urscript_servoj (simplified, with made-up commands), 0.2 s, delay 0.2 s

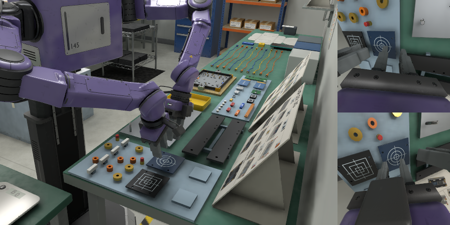R joints 79 35 78 98 -71 -67 -110, 463 -37 82, -5 34 -94, -15 93 35, 30. L joints 97 35 55 108 -77 -46 77, 446 58 79, 5 -33 -94, 10 94 -33, 30. Torso joints 817. Base. Camera 931 -688 597, -50 75 -44, 82 58 4
right: servoj([1.3840, 0.6071, 1.3589, 1.7169, -1.2342, -1.1656, -1.9215])
right: rq_move(174)
left: servoj([1.7015, 0.6069, 0.9631, 1.8918, -1.3484, -0.8075, 1.3397])
left: rq_move(173)
set_torso([0.817])
set_base([0.000, 0.000, 0.0000])

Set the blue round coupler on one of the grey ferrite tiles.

right: servoj([1.3191, 0.5849, 1.3486, 1.6249, -1.2630, -1.1175, -2.0075])
left: servoj([1.6157, 0.4986, 0.9670, 1.7559, -1.3709, -0.7506, 1.5658])
set_torso([0.823])
set_base([0.000, 0.000, 0.0001])
